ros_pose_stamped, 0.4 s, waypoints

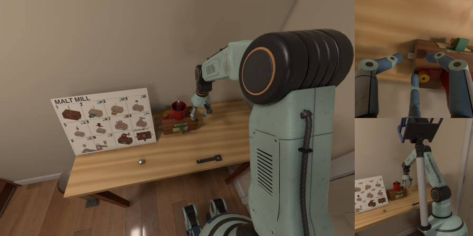R 497 -9 910, 0 0 -100, 38 92 0, 50, tips 0 -33 146, 30 17 146, -26 18 146. Base. Camera 52 194 1458, 62 -12 -77, -19 -98 0
pose: {position: {x: 0.4973, y: -0.0088, z: 0.9096}, orientation: {x: 0.195, y: 0.981, z: 0.000, w: 0.001}}
gripper: {position: 0.0501}
thumb: {thumb_x: 0.0000, thumb_y: -0.0331, thumb_z: 0.1464}
index: {index_x: 0.0299, index_y: 0.0169, index_z: 0.1462}
middle: {middle_x: -0.0259, middle_y: 0.0182, middle_z: 0.1460}
base: {forward: 0.0000, left: 0.0000, turn_left: 0.000}

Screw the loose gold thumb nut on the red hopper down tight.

pose: {position: {x: 0.5200, y: 0.0110, z: 0.9207}, orientation: {x: 0.020, y: 1.000, z: 0.000, w: 0.002}}
gripper: {position: 0.0387}
thumb: {thumb_x: 0.0000, thumb_y: -0.0277, thumb_z: 0.1473}
index: {index_x: 0.0239, index_y: 0.0141, index_z: 0.1461}
middle: {middle_x: -0.0239, middle_y: 0.0142, middle_z: 0.1460}
base: {forward: -0.0001, left: 0.0001, turn_left: 0.000}
